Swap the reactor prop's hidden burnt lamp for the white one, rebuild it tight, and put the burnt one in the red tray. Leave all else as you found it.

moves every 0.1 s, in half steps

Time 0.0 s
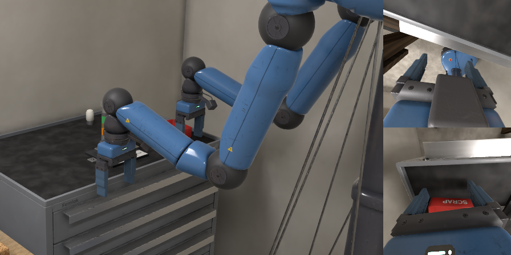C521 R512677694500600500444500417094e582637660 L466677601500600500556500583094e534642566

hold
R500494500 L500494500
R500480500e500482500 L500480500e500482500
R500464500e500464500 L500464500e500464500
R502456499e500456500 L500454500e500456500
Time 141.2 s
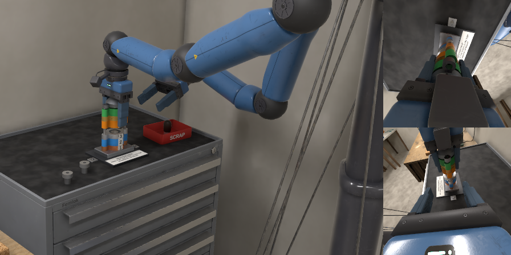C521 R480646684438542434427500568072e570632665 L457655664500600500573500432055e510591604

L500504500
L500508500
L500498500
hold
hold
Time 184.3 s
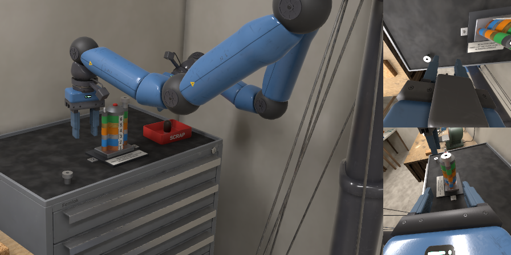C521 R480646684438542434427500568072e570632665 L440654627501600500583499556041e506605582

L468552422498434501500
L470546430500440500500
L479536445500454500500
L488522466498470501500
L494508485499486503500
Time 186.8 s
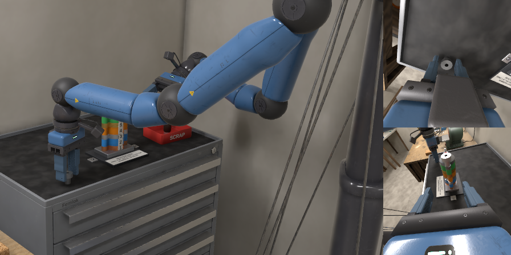C521 R480646684438542434427500568072e570632665 L433675610500600500545500589041e504608574

hold
hold
L502498499500500500475
hold
hold
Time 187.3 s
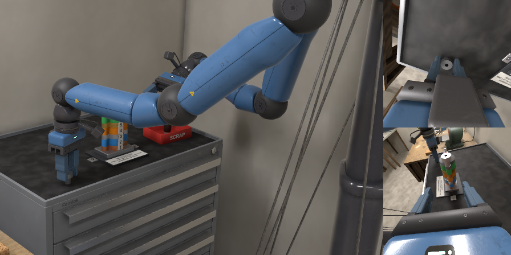C521 R480646684438542434427500568072e570632665 L433675610500600500545500589028e504608574

L500500500
hold
hold
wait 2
L500480500
L502460503500494500500
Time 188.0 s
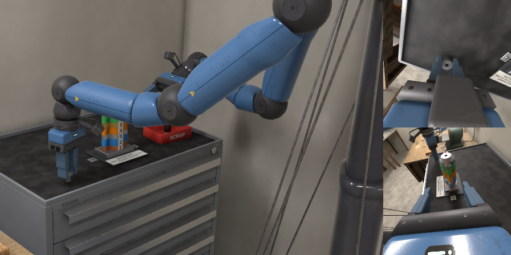C521 R480646684438542434427500568072e570632665 L433672610500600500544500590027e504609574

L505446518500474500500
L512438534500450500500
L517430548500432500500
L521428555500424500500
L522430556500420500500
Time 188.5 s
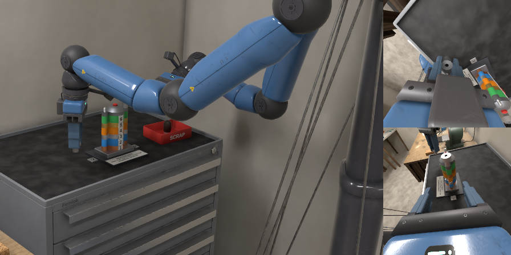C521 R480646684438542434427500568072e570632665 L437654621499600500490500599027e505607579

L522432556500418500500
L522436556502416499500
L521446555502418499500
L521454555500418500500
L522460556500418500500
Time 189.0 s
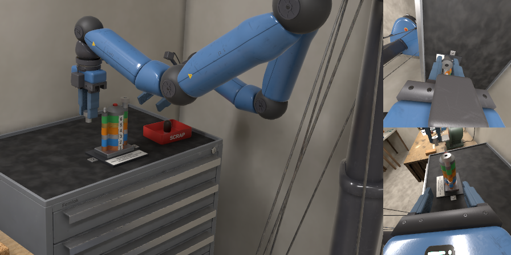C521 R480646684438542434427500568072e570632665 L443639636500600500422500563027e504600588

L522468556502418499500
L521474555502418499500
L521478555500418500500
L521480555500420500500
L518486549500426500500
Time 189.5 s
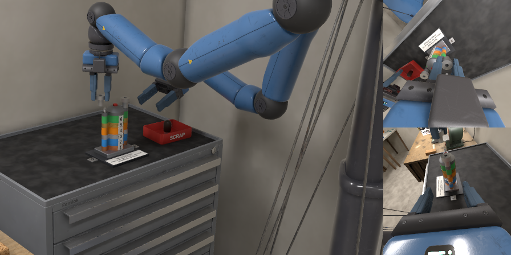C521 R480646684438542434427500568072e570632665 L448633650500600500400500499027e505593597

L516494541500438500500
L509504525500462500500
L505514509503484501500
L501512502503494501500
L500504500500498500500
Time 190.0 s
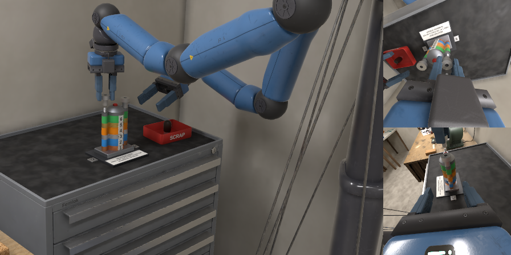C521 R480646684438542434427500568072e570632665 L451635656500600500406500467027e506591600

hold
hold
L502500499
hold
hold
hold
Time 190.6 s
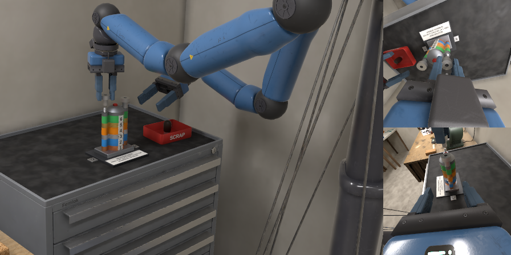C521 R480646684438542434427500568072e570632665 L451635656500600500406500467027e506590600

L499502498
L499506498
L502508499
L502510499
L500510500
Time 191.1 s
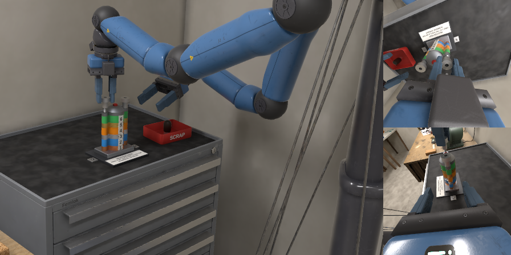C521 R480646684438542434427500568072e570632665 L451637656500600500406500467027e506591600

L500510500
L500508500
L502510499
L502508499
hold
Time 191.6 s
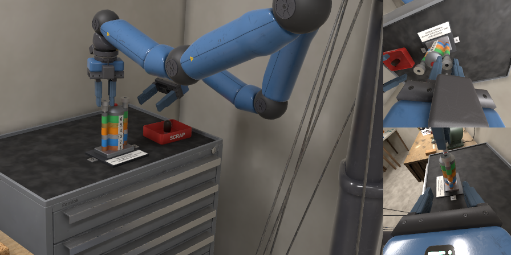C521 R480646684438542434427500568072e570632665 L451639656500600500406500467027e507592600

hold
L500502500500550500500
L500502500500600500500
L500502500500616500500
L502502499500618500500
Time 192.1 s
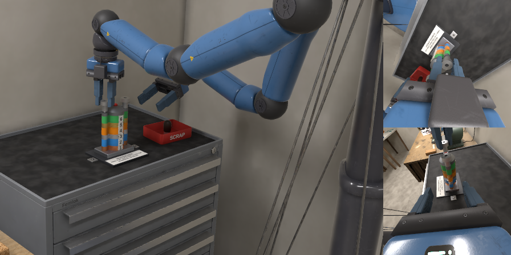C521 R480646684438542434427500568072e570632665 L450639656500600500407500536027e506591600

L502502499500620500500
L502502499500620500500
L502502499500618500500
L502502499500618500500
L502502499500618500500
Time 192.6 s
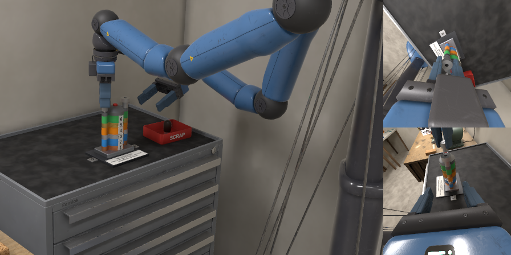C521 R480646684438542434427500568072e570632665 L450639656500600500492500600027e506591600

L502502499500618500500
L502502499500620500500
L502502499500620500500
L502502499500618500500
L502502499500618500500
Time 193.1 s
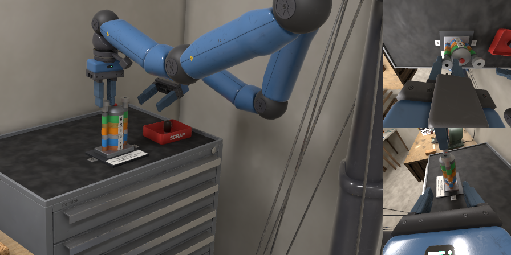C521 R480646684438542434427500568072e570632665 L450639656500600500580500560027e506591600

L502502499500618500500
L502502499500620500500
L501502497500620500500
L501502497500618500500
L501502497500618500500
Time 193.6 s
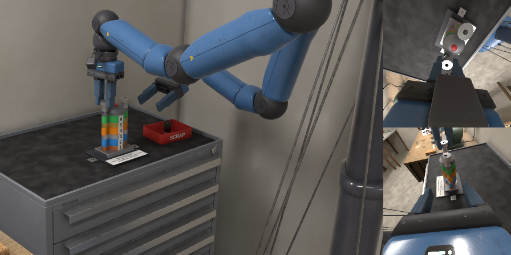C521 R480646684438542434427500568072e570632665 L451639656500600500583500444027e506591600

L501502497500618500500
L501502497500620500500
L501502497500618500500
L499502498500618500500
L500502500500612500511
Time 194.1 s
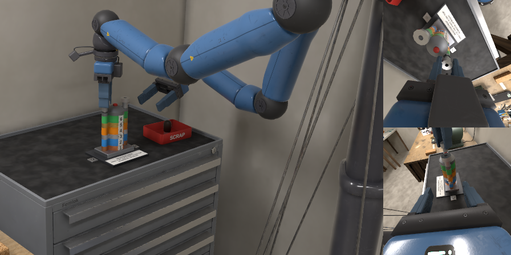C521 R480646684438542434427500568072e570632665 L451639656500600500496500400027e506591600

L500502500500572500500
L500502500500522500500
L500502500500460500500
L500498500500408500500
L502496499500386500500
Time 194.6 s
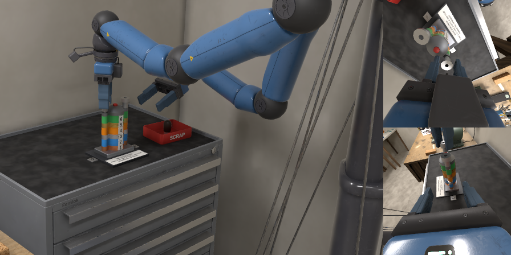C521 R480646684438542434427500568072e570632665 L451640656500600500499500400038e506591600

L502496499500382500500
L500500500500382500500
L500500500500380500500
L500498500500382500500
L500498500500382500500
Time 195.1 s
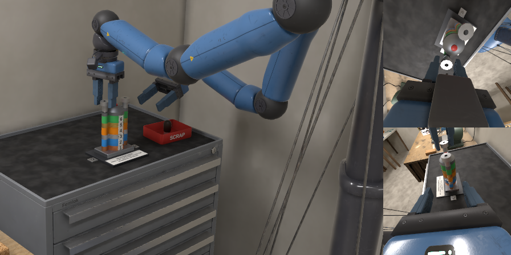C521 R480646684438542434427500568072e570632665 L451639656500600500594500466038e506591600

L500498500500380500500
L500498500500382500500
L502500499500382500500
L502500499500382500500
L500500500500382500500
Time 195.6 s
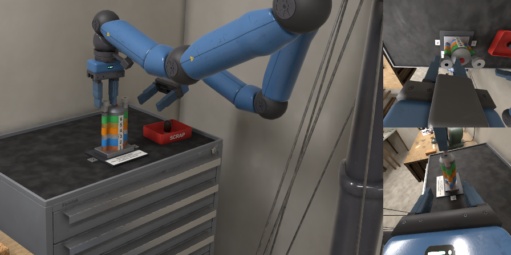C521 R480646684438542434427500568072e570632665 L451639656500600500571500570038e507592600

L500498500500382500500
L500498500500382500500
L500500500500382500500
L500500500500382500500
L502498499500380500500
